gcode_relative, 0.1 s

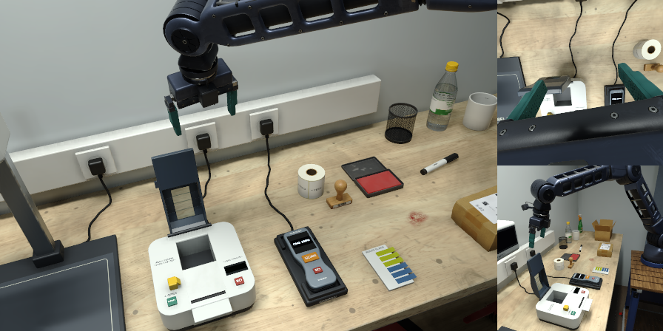R 770 518 313, 28 -2 -96, 14 -99 7, 110. Camera 44 634 756, 76 -21 -62, -31 -95 -6

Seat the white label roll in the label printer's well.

G91 G1 X4.6 Y-22.2 Z-14.2 A-1.9 B3.8 C3.4 S110.0
